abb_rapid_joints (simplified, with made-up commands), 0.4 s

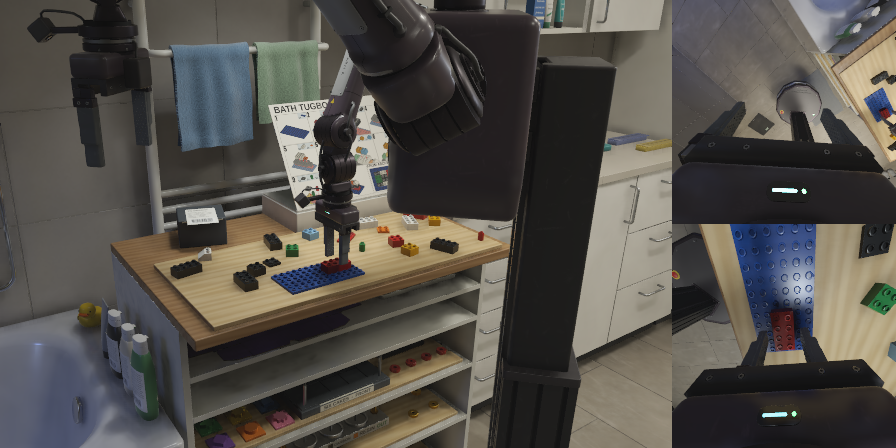R joints -55 129 -3 123 -25 -8 91, 298 -354 54, 0 0 -100, 72 -69 0, 46. L joints 150 32 -134 102 -75 45 146, 471 208 424, 0 0 -100, 0 -100 0, 110. Torso joints 845. Base. Camera 29 937 618, 19 -92 -35, -98 -21 1
T_ROB_R: MoveAbsJ [-54.6,128.6,-2.5,122.5,-24.9,-8.3,90.7], v10, fine, tool0;
T_ROB_R: g_MoveTo 46.5;
T_ROB_L: MoveAbsJ [149.7,32.2,-134.3,102.4,-75.3,45.0,146.4], v10, fine, tool0;
T_ROB_L: g_MoveTo 110.0;
Set_torso [844.8];
Set_base [0.0,0.0,0.0];

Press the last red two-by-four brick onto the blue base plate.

T_ROB_R: MoveAbsJ [-36.8,127.6,-17.9,126.2,-24.9,-3.7,89.8], v200, fine, tool0;
T_ROB_R: g_MoveTo 47.0;
T_ROB_L: MoveAbsJ [149.7,32.1,-134.3,102.2,-75.3,45.1,146.3], v10, fine, tool0;
